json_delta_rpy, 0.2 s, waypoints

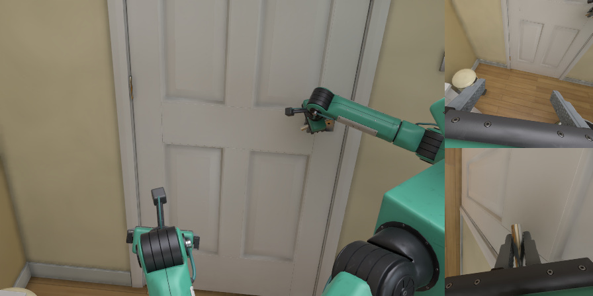R 797 -382 970, 46 -36 -81, 78 -26 56, 16. L 453 440 1163, 68 -43 -59, -59 -80 -10, 110. Camera -248 864 1932, 64 -53 -56, -61 -79 4

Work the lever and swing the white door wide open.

{"right": {"position": {"x": -8.8, "y": -5.1, "z": -14.7}, "rotation": {"roll": -6.1, "pitch": 6.8, "yaw": -0.3}, "grip": 0.00}, "left": {"position": {"x": 0.3, "y": -1.0, "z": 0.1}, "rotation": {"roll": -0.4, "pitch": 0.0, "yaw": -0.5}}}
